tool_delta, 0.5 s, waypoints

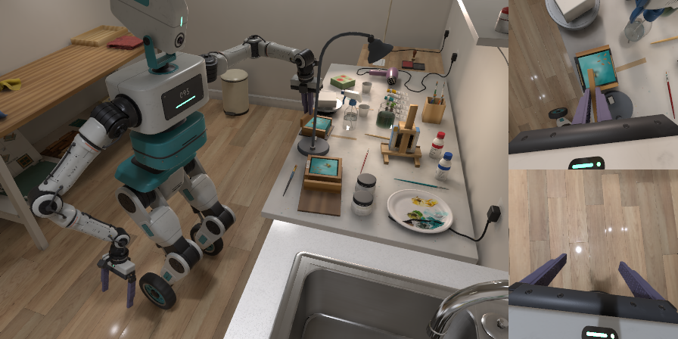R -560 1221 832, -18 94 -29, -85 0 52, 128. L 224 773 1460, 14 98 14, 86 -5 -50, 12. Base. Camera 1651, -1 60 80, 100 2 0

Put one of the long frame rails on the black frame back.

R500500500 L564575536508506489488 B500500500
